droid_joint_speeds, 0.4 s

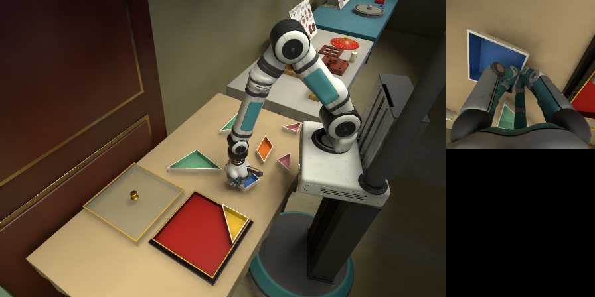R joints -14 33 134 -12 15 6, 393 67 821, -4 -7 -100, 94 33 -6, 4, tips 0 -14 146, 8 -3 149, 4 6 147, -6 7 147, -12 -6 145. Torso joints 720. Base. Camera 304 888 1805, 14 -71 -69, -98 -21 2

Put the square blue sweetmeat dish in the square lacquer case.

[-0.18, -0.22, -0.16, 0.29, 0.39, 0.12, 0.95, 0.000, 0.000, 0.000, 0.000, 0.000, 0.000, 0.000, 0.000, 0.000, 0.000, 0.000, 0.000, 0.001, 0.003, -0.001, 0.000, 0.000, 0.000, 0.000]
